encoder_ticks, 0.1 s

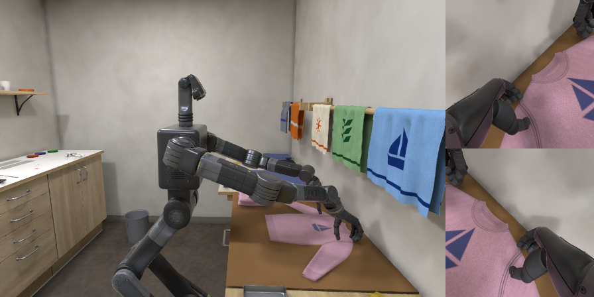R joints 71 12 -85 46 -125 44 -145, 678 -91 825, 0 0 -100, 98 18 0, 45, tips 15 17 124, 21 77 125, 4 77 125, -12 78 122, -28 79 109. L joints 65 19 -68 49 48 -48 24, 678 155 826, 0 0 -100, -99 17 0, 45, tips 15 -17 124, 21 -76 125, 4 -77 125, -12 -77 122, -27 -79 109. Torso joints 323. Base. Camera 238 -1155 1390, -6 98 -18, 100 6 -1
2860,2188,1078,2570,621,2551,400,45,15,17,124,21,77,125,4,77,125,-12,78,122,-28,79,109,2783,2259,1278,2610,2599,1497,2322,45,15,-17,124,21,-76,125,4,-77,125,-12,-77,122,-27,-79,109,323,0,0,2048

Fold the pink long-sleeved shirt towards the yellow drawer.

2856,2182,1077,2558,620,2542,397,46,15,16,124,21,77,125,4,78,125,-12,78,122,-28,80,109,2779,2255,1278,2600,2598,1506,2318,44,15,-17,124,21,-76,125,4,-78,125,-12,-77,122,-27,-79,109,323,0,0,2048
